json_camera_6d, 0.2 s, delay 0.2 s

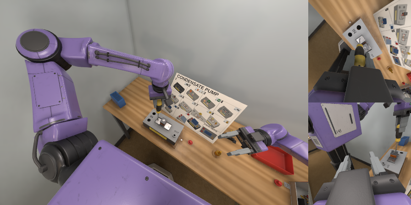R 290 168 411, -98 17 -6, -17 -79 59, 56. L 24 9 533, -1 59 81, 99 -11 9, 28. Base. Camera 689, 0 -60 -80
{"right": {"position": [0.290, 0.168, 0.411], "rotation": [-0.054, -0.594, -0.803, -0.171, -0.786, 0.594], "gripper": 0.056}, "left": {"position": [0.024, 0.009, 0.533], "rotation": [-0.147, -0.800, 0.582, 0.989, -0.115, 0.092], "gripper": 0.028}, "base": [0.000, 0.000, 0.000]}

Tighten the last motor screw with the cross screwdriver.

{"right": {"position": [0.291, 0.168, 0.411], "rotation": [-0.055, -0.594, -0.802, -0.171, -0.786, 0.594], "gripper": 0.056}, "left": {"position": [0.024, 0.013, 0.534], "rotation": [0.719, -0.559, 0.414, 0.695, 0.574, -0.433], "gripper": 0.000}, "base": [0.000, 0.000, 0.000]}
